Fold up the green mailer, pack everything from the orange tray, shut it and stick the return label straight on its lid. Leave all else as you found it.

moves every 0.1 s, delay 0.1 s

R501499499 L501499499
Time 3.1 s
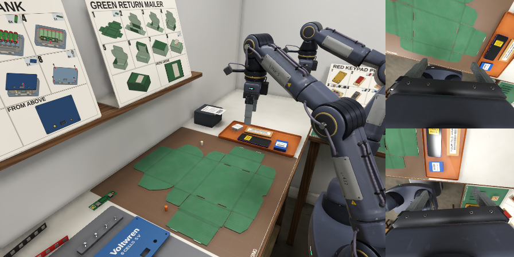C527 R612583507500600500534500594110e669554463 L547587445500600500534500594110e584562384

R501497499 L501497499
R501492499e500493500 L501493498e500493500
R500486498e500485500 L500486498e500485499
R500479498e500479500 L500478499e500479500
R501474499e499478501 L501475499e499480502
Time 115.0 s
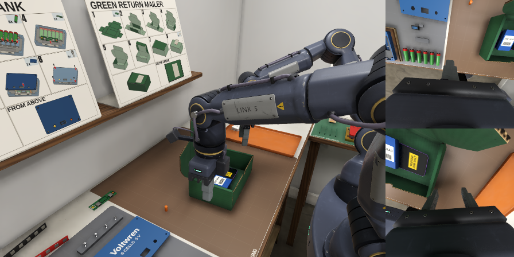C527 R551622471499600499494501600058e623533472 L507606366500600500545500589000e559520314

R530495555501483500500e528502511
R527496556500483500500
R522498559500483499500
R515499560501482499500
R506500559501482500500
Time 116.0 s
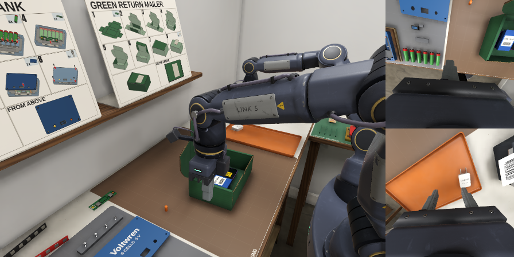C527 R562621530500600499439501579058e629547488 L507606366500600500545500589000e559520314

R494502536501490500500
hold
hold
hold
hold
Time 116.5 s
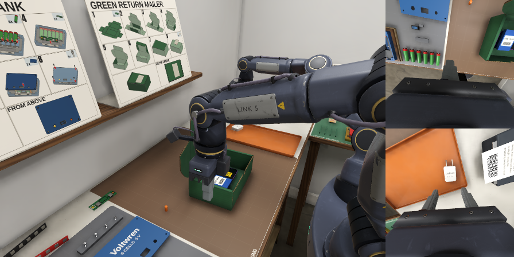C527 R560622542500600500430500572058e620558492 L507606366500600500545500589000e559520314

hold
R500499499
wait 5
R500499498
hold
hold
hold
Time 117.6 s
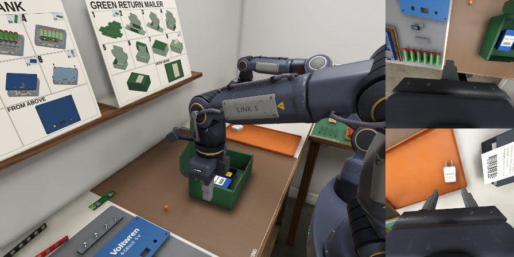C527 R560622542500600500430500572058e620558492 L507606366500600500545500589000e559520314

R495524493e500510505
R490547488
R491553489
R496538494
R499525497
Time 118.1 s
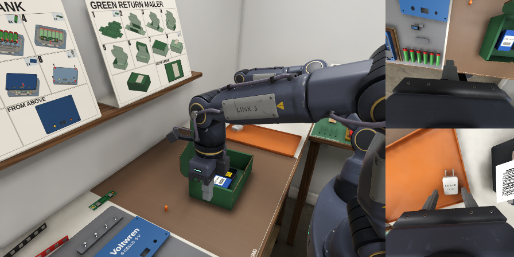C527 R556639539500600500430500572058e619563494 L507606366500600500545500589000e559520314

R500514498500500501460
R500505499500500501460
R501502499500500500460
hold
hold
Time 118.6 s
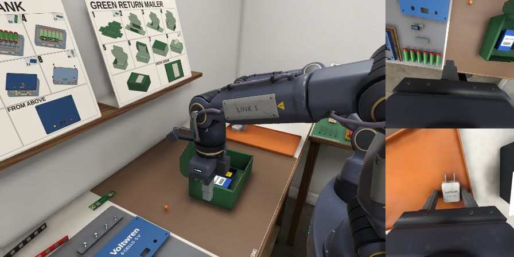C527 R556645538500600500430500572045e619566495 L507606366500600500545500589000e559520314

R501498499500500500460
R501498500500500500490
R501499500500500500490
R500499499500500500490
hold
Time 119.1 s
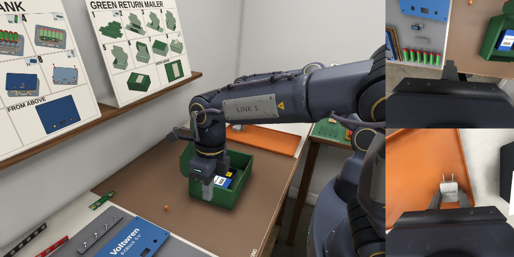C527 R556645538500600500430500572039e619566495 L507606366500600500545500589000e559520314

hold
hold
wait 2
R501485499
R502469497
R506456491
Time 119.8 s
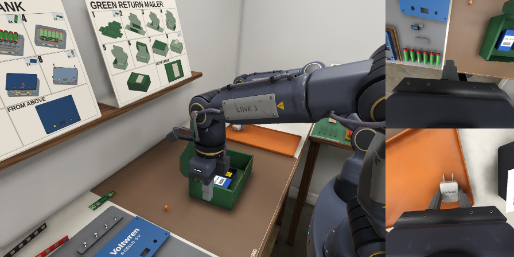C527 R556639538500600500430500572039e619563494 L507606366500600500545500589000e559520314

R511451481
R518461466500498500500e528464487
R522474452500496500500
R523485443499495500500
R520489440499494500500
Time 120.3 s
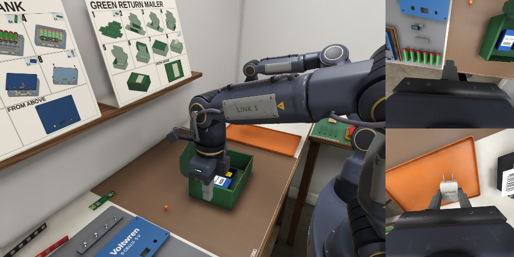C527 R564623522500600501428499569039e630548488 L507606366500600500545500589000e559520314

R511493438499494500500
R500495436499494499500
R486497439499494499500
R476500440499494500500e483498496
R470502444500494500500e476504500
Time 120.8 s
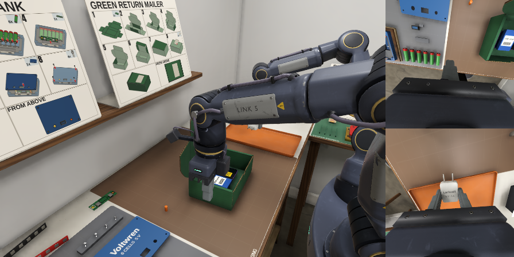C527 R562620488500600500420500560039e635535478 L507606366500600500545500589000e559520314

R467502445500494500500
R466501446500494500500
R466502446499494501500
R466502445500494501500
R467502446500495501500
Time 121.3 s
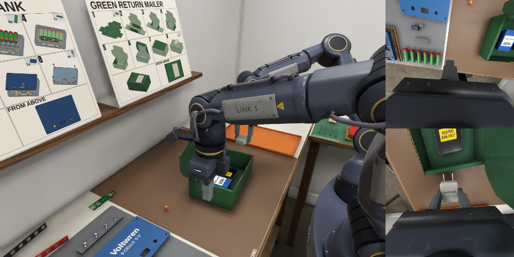C527 R543622460500600500414500551039e616538475 L507606366500600500545500589000e559520314

R467502447500495500500e457512487
R469501451499495500500e459514486
R480501467499496500500
R494500488
R500499499500500501500
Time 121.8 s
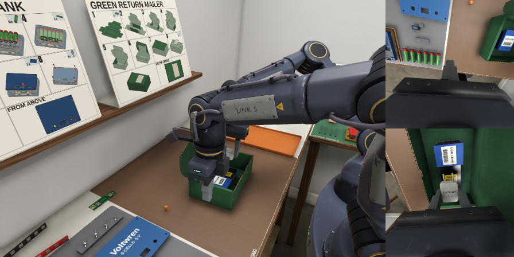C527 R531623440501600500411501545039e600543470 L507606366500600500545500589000e559520314

hold
hold
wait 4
R501499501
hold
hold
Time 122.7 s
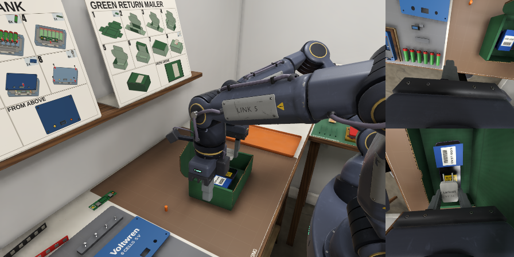C527 R531623441500600500411500545039e600542470 L507606366500600500545500589000e559520314

hold
R500519501
R499538502
R499542501
R500530500
